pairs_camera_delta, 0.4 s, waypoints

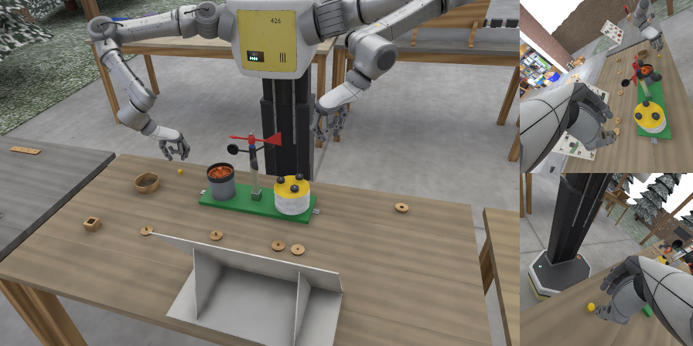R -318 -64 1421, 8 79 60, 99 -14 5, 29, tips 15 28 134, 25 73 136, 7 74 136, -11 44 71. L 187 -107 1011, 7 80 59, 96 -21 17, 24, tips 15 -31 134, 25 -70 136, 7 -71 135, -11 -44 71. Base. Camera 847, -7 -80 -59

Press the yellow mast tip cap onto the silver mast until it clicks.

R: position x=+1 y=+19 z=+14 rotation rx=-1.1 ry=-3.5 rz=-2.0 thumb thumb_x=+0 thumb_y=-1 thumb_z=+0 index index_x=+0 index_y=+0 index_z=+0 ring ring_x=+0 ring_y=+0 ring_z=+0 | L: position x=+0 y=+0 z=+0 rotation rx=+0.0 ry=-0.1 rz=+0.1 grip=-1 thumb thumb_x=+0 thumb_y=+0 thumb_z=+0 index index_x=+0 index_y=+0 index_z=+0 middle middle_x=+0 middle_y=-1 middle_z=+0 ring ring_x=+0 ring_y=+0 ring_z=+0
